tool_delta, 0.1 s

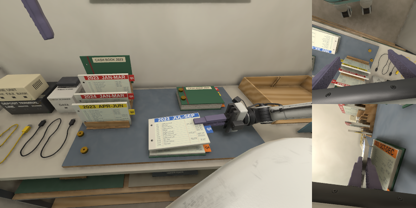R 163 393 304, -99 15 -4, 15 99 1, 9. L -202 36 145, 0 100 0, -87 0 -50, 128. Base. Head -30 43. Camera 493, 0 69 73, 100 0 0

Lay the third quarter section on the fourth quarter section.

R500504501500500500491 L500500500 E501500
